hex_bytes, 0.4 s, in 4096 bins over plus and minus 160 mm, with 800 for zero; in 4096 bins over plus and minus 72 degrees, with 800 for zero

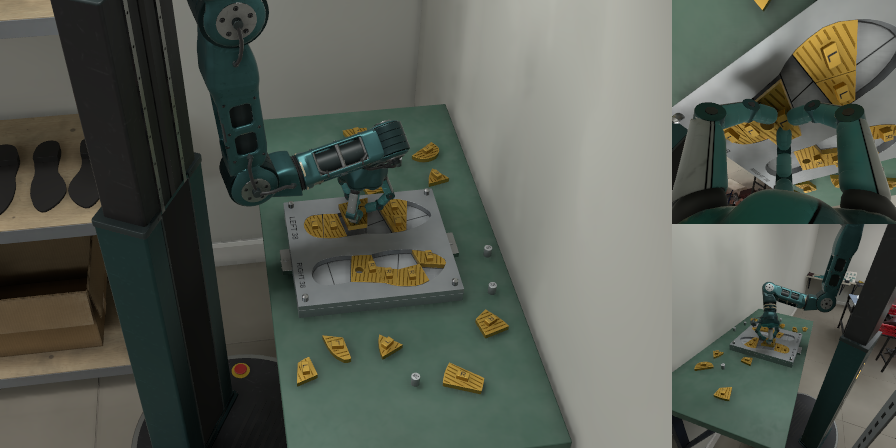R 52 1280 1343, 0 100 0, 61 0 -79, 16, tips 0 -18 136, 11 7 136, -16 9 136. Base. Camera 1339, 0 70 71, 100 0 0

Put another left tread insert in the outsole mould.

8028008567FE7F77F9FD9800800800800800800800800800800800800
